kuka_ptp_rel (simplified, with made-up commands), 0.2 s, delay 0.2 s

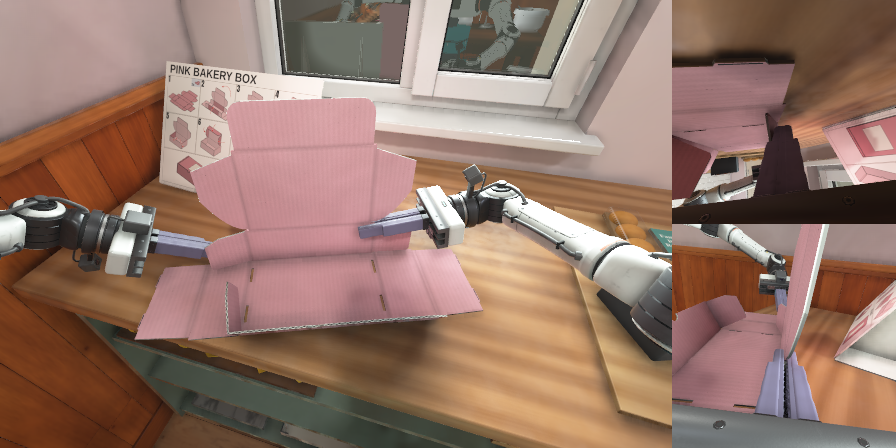R joints 62 33 -69 47 -28 77 -98, 578 -102 64, -1 99 -17, 100 0 -4, 3. L joints 89 50 -115 72 -12 51 -99, 573 174 35, 18 -85 -50, 98 21 0, 0. Torso joints 297. Base. Camera 153 -8 455, 75 -7 -66, -9 -100 0

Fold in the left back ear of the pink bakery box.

R: PTP_REL {A1 0.05, A2 0.02, A3 -0.03, A4 0.18, A5 -0.05, A6 -0.15, A7 0.13}
R: GRIP(0.0)
L: PTP_REL {A1 2.13, A2 -0.17, A3 -2.93, A4 6.63, A5 0.95, A6 -6.27, A7 0.49}
